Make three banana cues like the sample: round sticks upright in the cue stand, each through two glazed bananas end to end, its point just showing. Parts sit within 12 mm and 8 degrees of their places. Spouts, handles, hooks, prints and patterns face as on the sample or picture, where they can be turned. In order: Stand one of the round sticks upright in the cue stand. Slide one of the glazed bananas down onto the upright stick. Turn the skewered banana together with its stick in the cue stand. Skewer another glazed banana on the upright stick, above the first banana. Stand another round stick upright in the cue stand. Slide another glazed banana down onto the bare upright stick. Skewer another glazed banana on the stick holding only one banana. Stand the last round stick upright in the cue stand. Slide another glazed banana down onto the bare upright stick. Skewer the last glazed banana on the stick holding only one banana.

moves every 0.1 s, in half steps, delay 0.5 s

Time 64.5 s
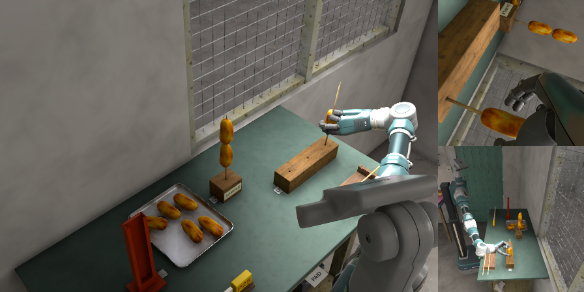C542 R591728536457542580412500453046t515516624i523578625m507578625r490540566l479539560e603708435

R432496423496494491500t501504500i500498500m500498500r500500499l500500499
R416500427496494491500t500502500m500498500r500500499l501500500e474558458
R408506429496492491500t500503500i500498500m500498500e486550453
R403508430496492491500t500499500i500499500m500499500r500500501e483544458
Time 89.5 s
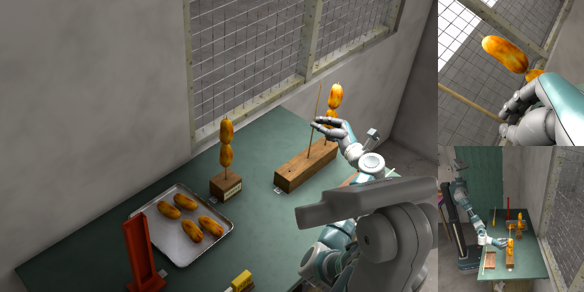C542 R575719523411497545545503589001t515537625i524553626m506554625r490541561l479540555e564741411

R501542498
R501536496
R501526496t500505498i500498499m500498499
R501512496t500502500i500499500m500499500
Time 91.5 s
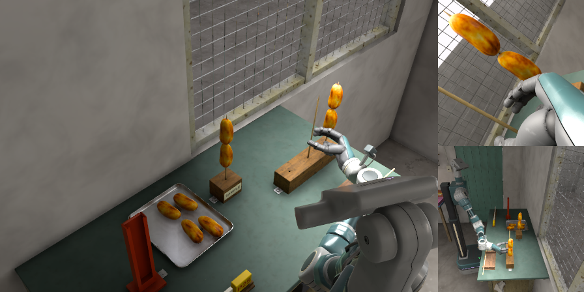C542 R576733522411497545545504589041t515519625i524575626m507574626r490541565l478540558e565743408

R468454450486472477500
R451452445486474475500e526496503
R434452440486476475500e512498501
R424454437486478475500
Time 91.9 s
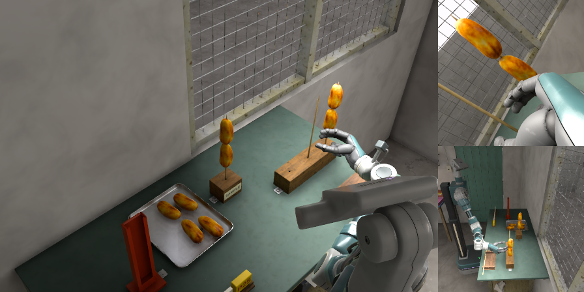C542 R581730516407506535535505593041t515518625i524575626m507574626r490540566l478539559e572744408

R414462437486482475500
R409470438486484475500
R405478438486488475500
R403486440488492476500
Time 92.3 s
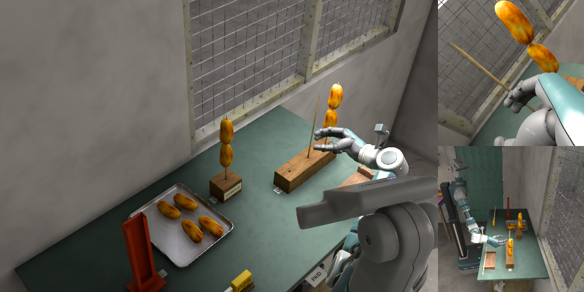C542 R573722506405525516519510598041t515518625i524575626m507574626r490540566l479539560e580744407

R400494443490494475500
R398500447490496475500
R397508451490498475500
R396516455489502474500
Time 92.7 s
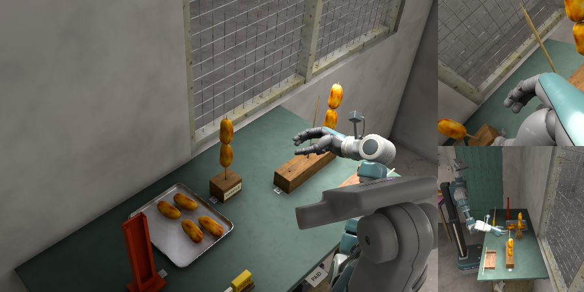C542 R556715493410543501510518598041t515518625i524575626m507574626r490540566l479539560e581744406

R395524461491504473500
R395530467492506471500
R395538475492508471500
R397544484492510469500
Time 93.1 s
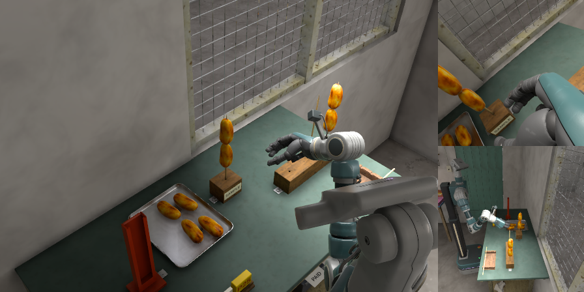C542 R536715482419558495511524597041t515518625i524575626m507574626r490540566l479539560e578745405

R398550495494512469500
R401554504494514467500
R406556516494514467500
R414558526495516465500
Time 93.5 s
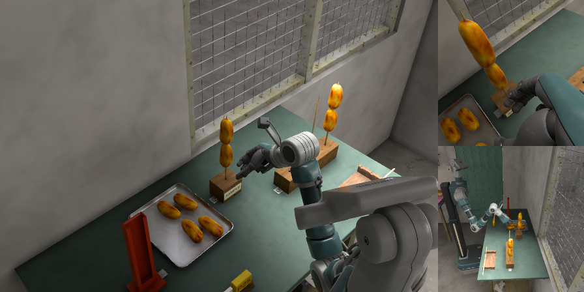C542 R514722475432573493519527594041t515518625i524575626m507574626r490540566l479539560e571744407

R424558535495516465500
R435556538495516465500
R451548534496516470500
R465540528497514474500
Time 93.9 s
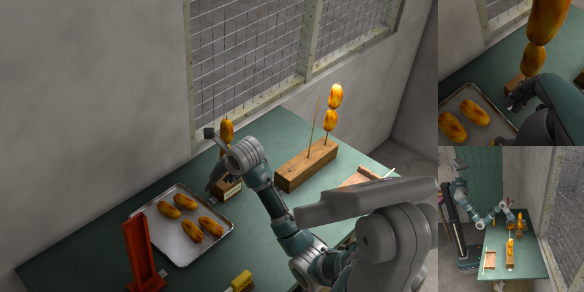C542 R494733475449586494534526590041t515518625i524575626m507574626r490540566l479539560e559740411

R478530519497510481500
R489520509498508485500
R495508503
R499502498501502496500
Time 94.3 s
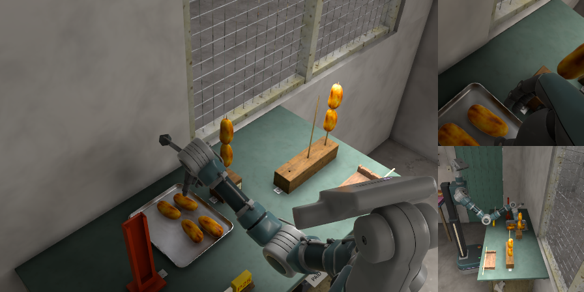C542 R480745482471596495549520585041t515518625i524575626m507574626r490540566l479539560e543731415

hold
R501498496500500500500
hold
R501502496
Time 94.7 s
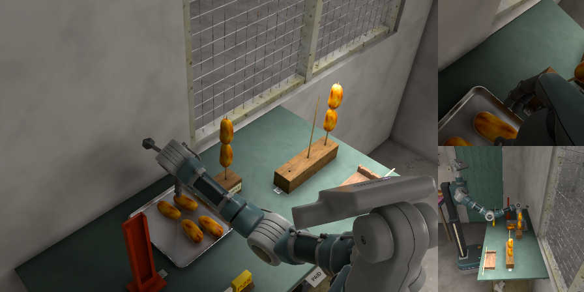C542 R477751486484599494558514580041t515518625i524575626m507574626r490540566l479539560e534723418

R499510496
R497522495
R497530495
R497534495
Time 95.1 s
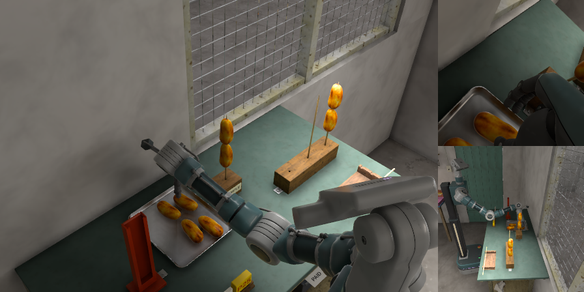C542 R476751486485599494558514580041t515518625i524575626m507574626r490540566l479539560e533722418

R498534493t500502500i500498500m500499500
R500528494t500507500i500493500m500494500
R500520494
Rt500506500i500493500m500494500
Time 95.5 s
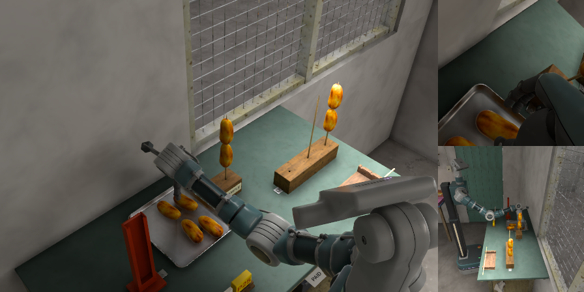C542 R476755486485599494558514580041t515518625i524575626m507574626r490540566l479539560e533723417

R499504496499500502500t500502499i500497499m500499499
Rt501506499i500496499m500498499l500500499
Rt501511497i499494498m499496498r500500497l500500497
Rt501514497i499493499m499495499l501500497
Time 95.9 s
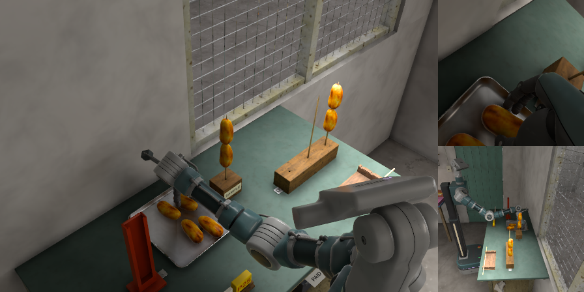C542 R475761486485599494558514580034t515522625i524571626m507571626r490540566l479539560e533724416

Rr500500497
Rr500500497l501501498
Ri499493498l501500498
Rr500500497l500500498
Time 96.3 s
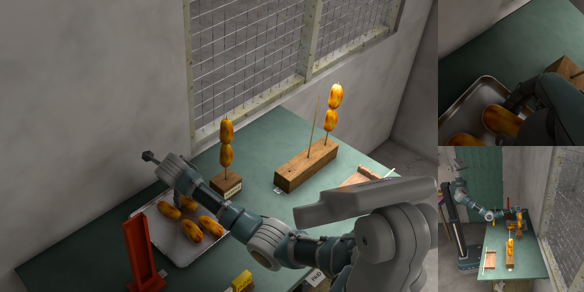C542 R475762486484599494558514580031t515523625i524569626m507569625r490540566l479539559e533725416

R501496496r500500497l500500498
R501488496
R501472498501500498500r500501497l500501498
R500454500503500497500
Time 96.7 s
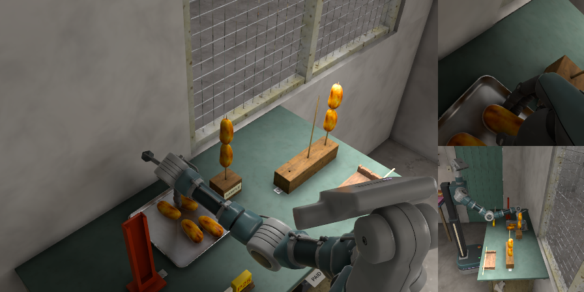C542 R475762486484599494558514580029t514524624i524569626m506568625r490540562l479540556e533725416

R499434502504496493500
R499420504508492488500m500495498r500501499l500501498
R497406512512490480500
R497402518515486475500
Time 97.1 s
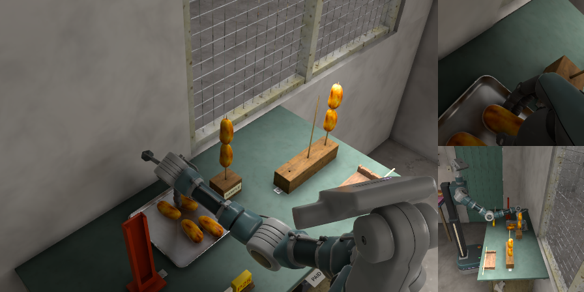C542 R475761485484599494558514580029t514524624i524569625m506569625r490540559l479540554e533725416

R499396525516484471500t502512497r500502499
R505396528517484469500
R508392531517484469500
R512394532515482469500e493438531
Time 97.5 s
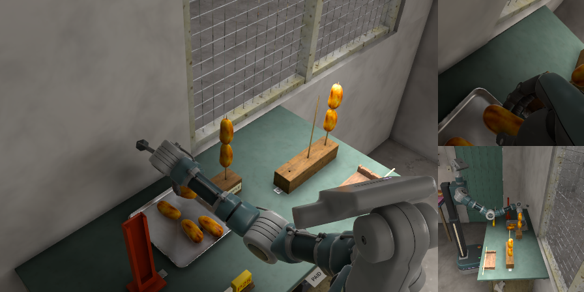C542 R475747487491600497556507583029t514524624i524569625m506568625r490541557l478541551e531721418

R519396530513482468500
R526402526513482468500
R534406520511482468500
R543410516509482467500
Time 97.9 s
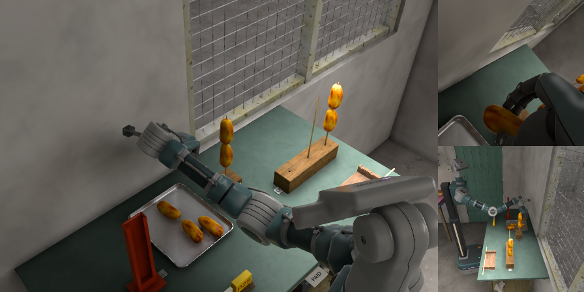C542 R476727493511599509546487588029t515524624i524569625m506568625r490543556l478542551e527710423

R553416512507482467500
R562422509507482467500
R572430503505482466500
R581438502501482465500
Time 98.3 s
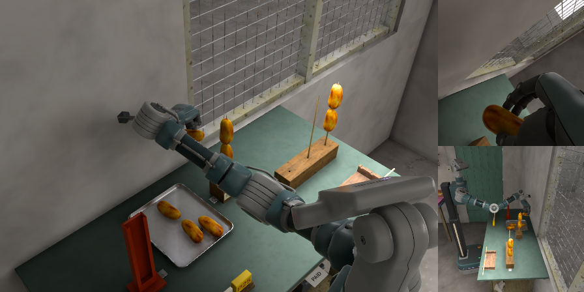C542 R481706500531593520530470591029t515524624i524569625m506568625r490543556l478542551e527699429

R587446501499482465500
R593452503499484465500e588492535
R599462502499484465500e597494531
R604468506497484464500
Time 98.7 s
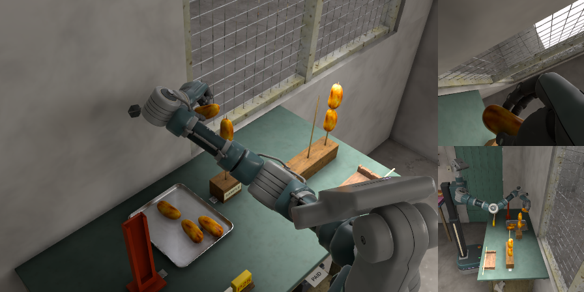C542 R493689503548582530510461592029t515524624i524569625m506568625r490543556l478542551e534696435

R606476508495484465500
R606482513495486465500
R607490517497486466500
R608496522495488465500
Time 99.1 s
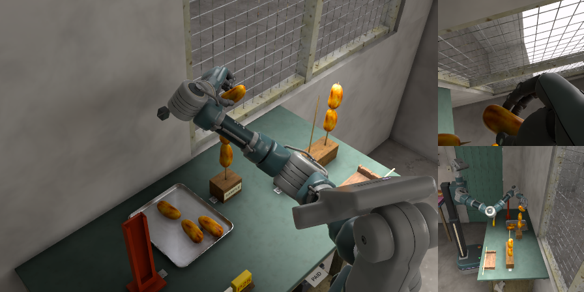C542 R511678505563568537489461591029t515524624i524569625m506568625r490543556l478542551e549695442

R605502525494488467500
R602508528493486467500
R595514530493486465500
R590518529495486465500
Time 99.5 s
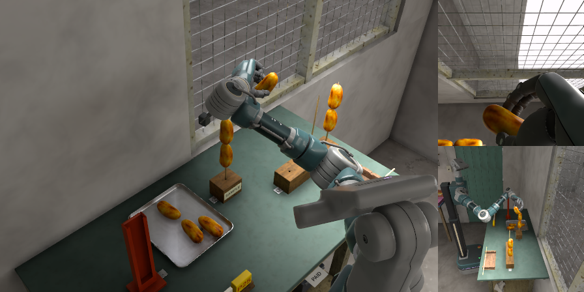C542 R533673507574552543470469590029t515524624i524569625m506568625r490543556l478542551e571694446

R576520525494486467500
R561520519495488472500
R544516514495492480500t500512498
R526512509497494487500
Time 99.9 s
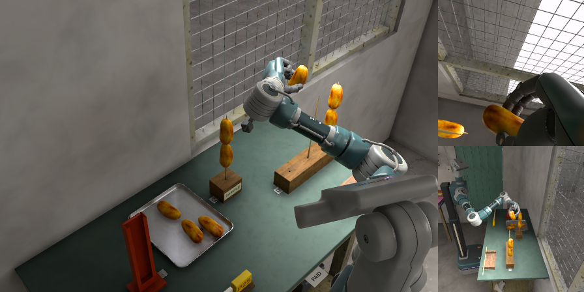C542 R555674514580535549455482587029t515524624i524569625m506568625r490543556l478542551e596691444

R513506504498496493500
hold
hold
R501498496
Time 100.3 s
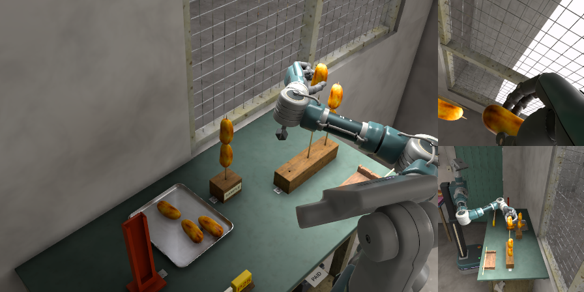C542 R570677519582519555445496583029t515524624i524569625m506568625r490543556l478542551e616679439

R499500496502500501500
R499506498
R497512497
R497518497502500501500
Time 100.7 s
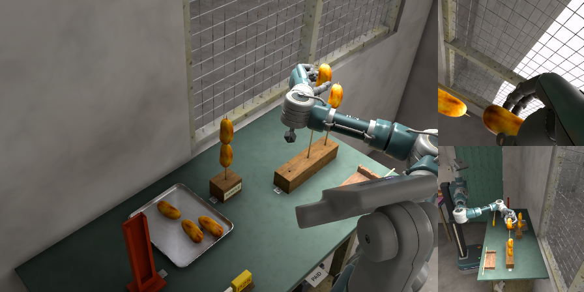C542 R572679521581516556443500582029t514524625i524569625m506568625r490543556l478542551e620674437

R497522497
R499526498
R499536498
R499546498
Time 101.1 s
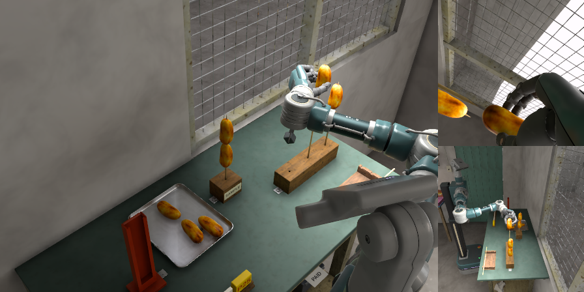C542 R572679521581516557443499582029t514524625i524569625m506568625r490543556l478542551e620674436

R499554498
R501562498
R501566496t503512497
R501568496
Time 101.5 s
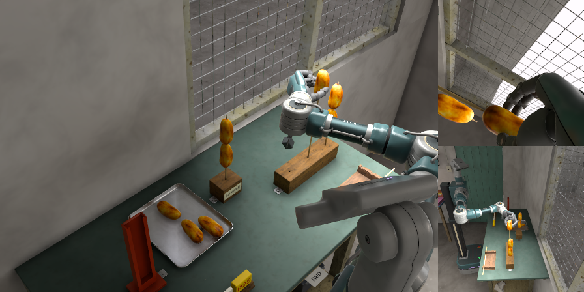C542 R571684521581516557443498582029t513524625i523568625m506568625r490543556l478542551e619675437

R499568498
R499568498498500499500
R499568498
R501570496e491522502
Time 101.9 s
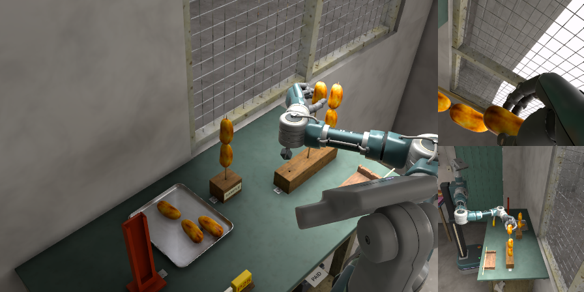C542 R571695521581515557443498582029t513524624i523568625m506568625r490543556l478542551e619677437

R501570496
R499568498
R499564498
R499560496
